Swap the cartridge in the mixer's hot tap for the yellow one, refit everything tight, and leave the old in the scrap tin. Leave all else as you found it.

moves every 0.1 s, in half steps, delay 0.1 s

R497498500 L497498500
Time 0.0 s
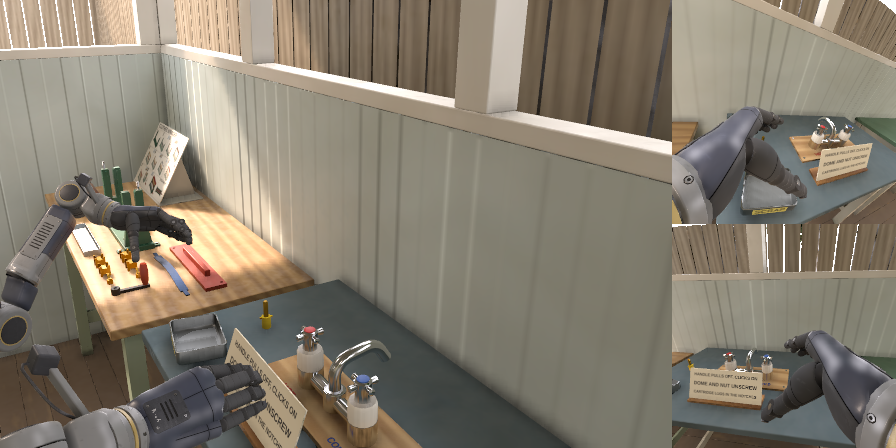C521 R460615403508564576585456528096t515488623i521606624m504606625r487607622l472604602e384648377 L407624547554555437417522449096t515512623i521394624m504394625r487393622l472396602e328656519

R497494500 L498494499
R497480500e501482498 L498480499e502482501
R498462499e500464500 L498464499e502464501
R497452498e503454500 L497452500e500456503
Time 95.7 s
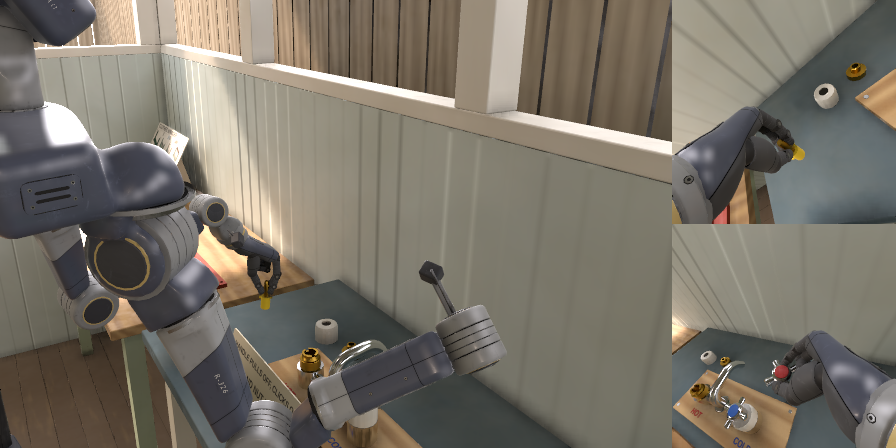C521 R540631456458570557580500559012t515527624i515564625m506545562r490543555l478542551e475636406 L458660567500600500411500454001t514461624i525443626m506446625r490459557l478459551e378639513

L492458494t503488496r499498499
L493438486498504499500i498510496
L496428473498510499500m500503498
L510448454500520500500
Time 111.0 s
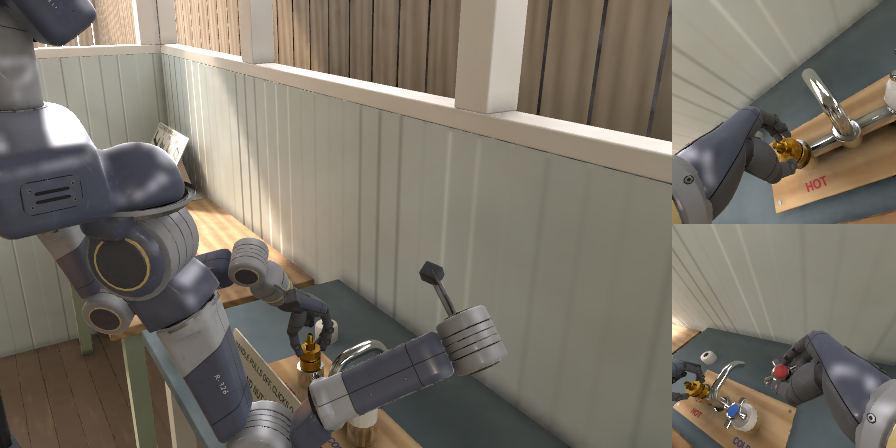C521 R540631455458570557580500559012t516528624i516564625m506545562r490543555l478542551e475636406 L487662507500600500416501446033t515477624i524430625m506428625r490457556l478458551e392638508

L496504502499590502500e477498528
L496502502500602500500
L497502503500604500500
L497502503500604500500
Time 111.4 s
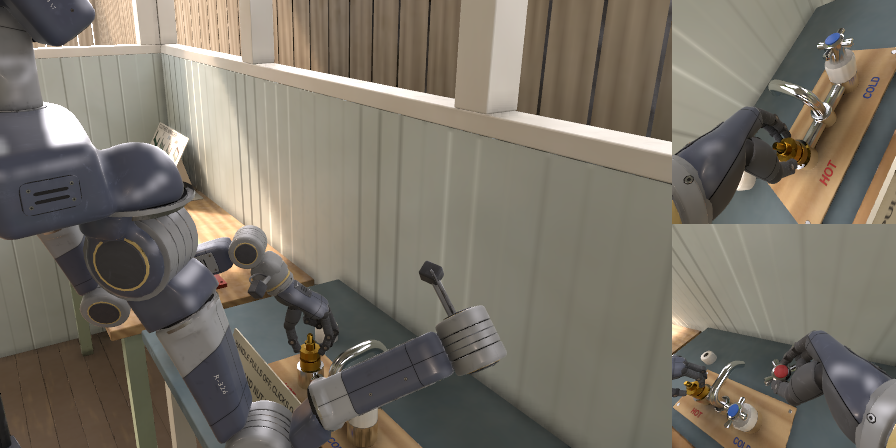C521 R539631455458570557580500559012t516528624i516564625m506545562r490543555l478542551e475636406 L486662507499600500401499510033t515477624i524430625m506429625r490457556l478458551e388637513

L497502503500604500500
L497502503498604499500
L499502502498604499500
L499502502500604500500
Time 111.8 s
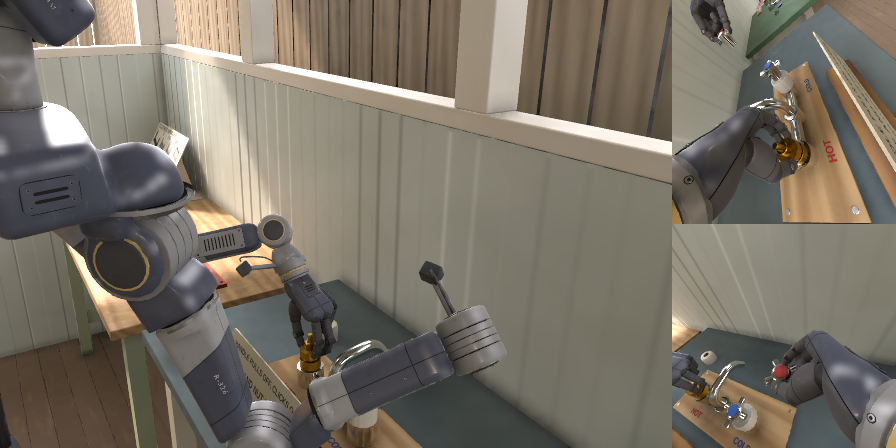C521 R540631455458570557580500559012t516528624i516564625m506545562r490543555l478542551e475636406 L486662508500600501437499578033t515477624i524430625m506429625r490457556l478458551e396629526

L499502502500604500500
L500502500498604499500
L500502500498600499500t500479495i499509498m500510497
L498502499500578500500t500493499i499503500m500503499
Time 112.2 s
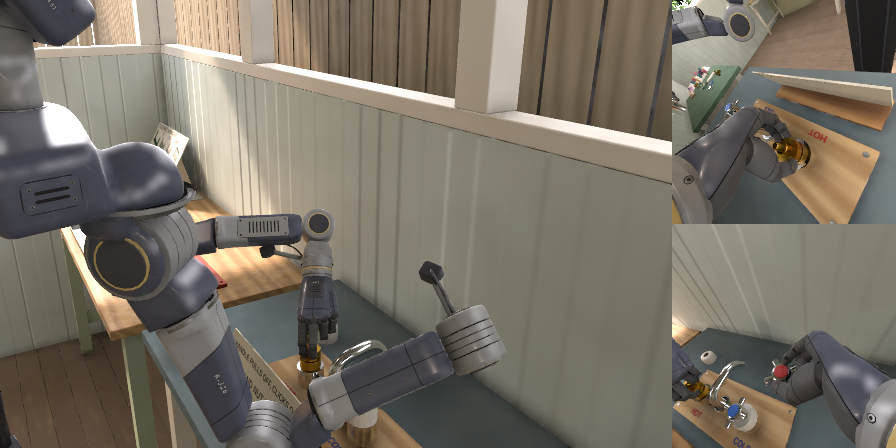C521 R539631456458571557580500559012t516528624i516564625m506545562r490543555l478542551e475636406 L486662508500600501510499599033t516477624i524430625m506429625r490457556l478458551e415614530

L498500499500554500500t500501500i500499500m500499500
L498500499498524499500t499502500i500498500m500498500
L498500499498500499500t499503500i500497500m500497500
L496500499500490500500t499503500i500496500m500496500
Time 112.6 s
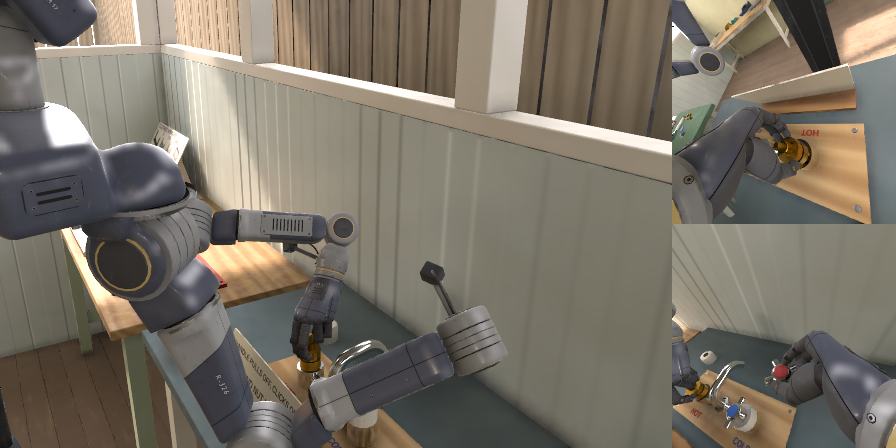C521 R540631455458570557580500559012t516528624i516564625m506545562r490543555l478542551e475636406 L487662508500600500540500592038t516480625i524427625m506427625r490457556l478458551e426605525

L494498500500488500500t499504500i500495500r500502504l501502503
L496498502500486500500i500497500l500501503
L497498500500486500500t500501500r500502507l500501504
L496498499500478500500r500500504
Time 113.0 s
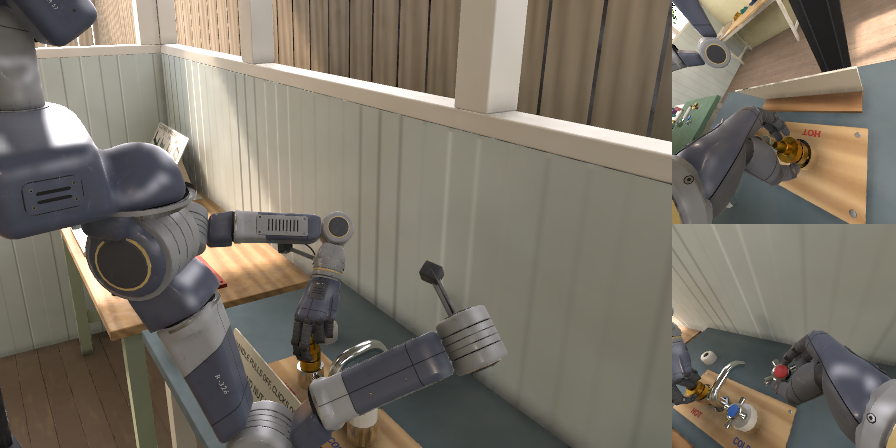C521 R540631455458570557580500559012t516528624i516564625m506545562r490543555l478542551e475636406 L487662508500600500531500595046t515484625i524423625m506423625r490459560l478459554e424607526

L496498499500470500500r500500504e473518517
L497498500500468500500l501502503
L497498500498468499500r500500502
L497498500498466499500r500500502l501501503
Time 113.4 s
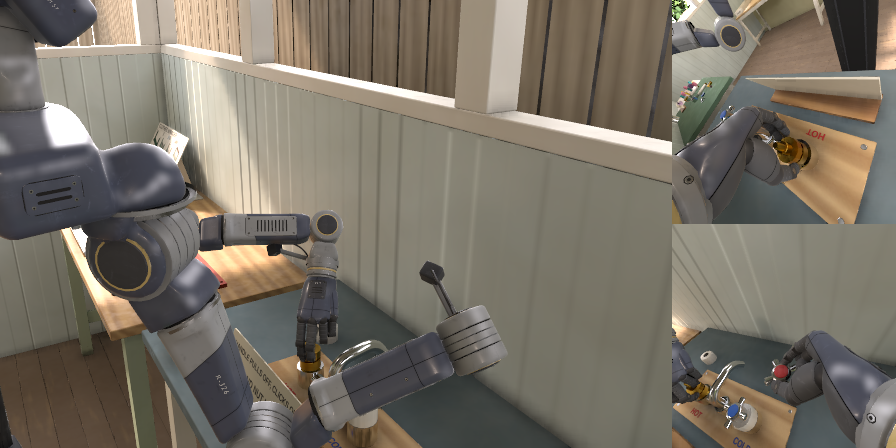C521 R540631455458570557580500559012t516528624i516564625m506545562r490543555l478542551e475636406 L487662508500600500509500600046t515484625i524423625m506423625r490459564l478461557e418611529

L496500499501462498500r500501501
L496500499501438498500
L497500500500412500500
L496500502500402500500
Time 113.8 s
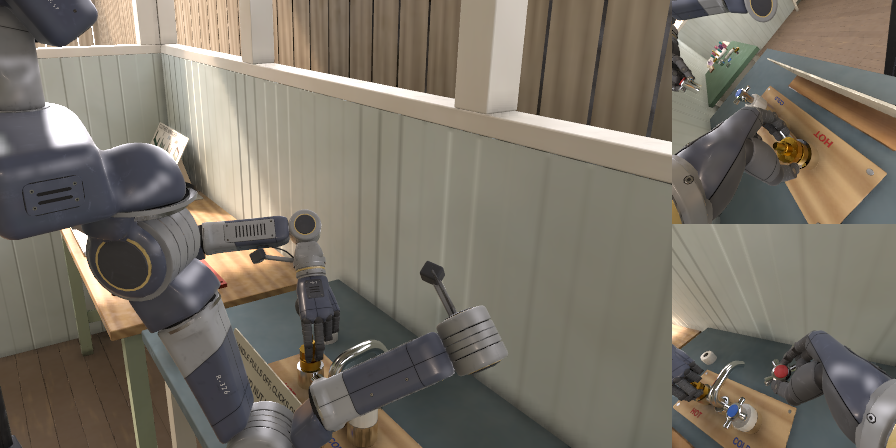C521 R540631455458570557580500560012t516528624i516564625m506545562r490543555l478542551e475636406 L487662508500600501468499595046t515484625i524423625m506423625r490460566l479461559e408619530

L494498500500400500500
L497498497500400500500
L500498497500400500500
L498498499500398500500
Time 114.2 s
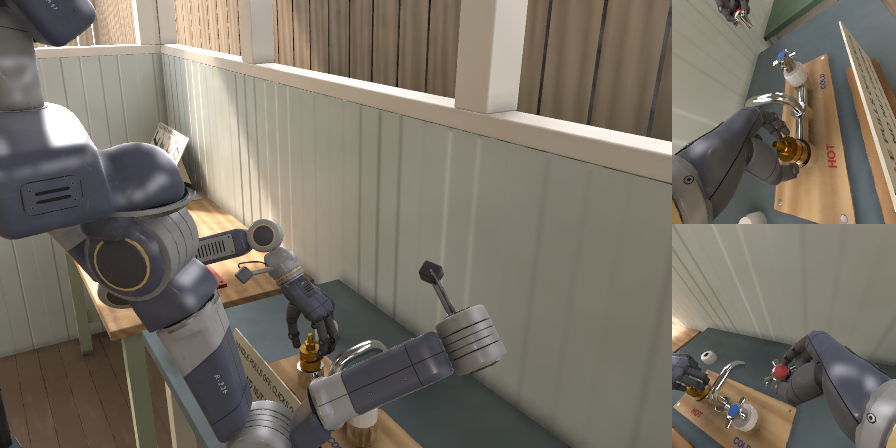C521 R539631455458570557580500560012t516528624i516564625m506545562r490543555l478542551e475636406 L486662508499600500411499546046t515484625i524423625m506423625r490460566l479461559e393632522

L497500497501398498500
L497500497501400498500e500514463
L497500500500400500500
L497500500500398500500
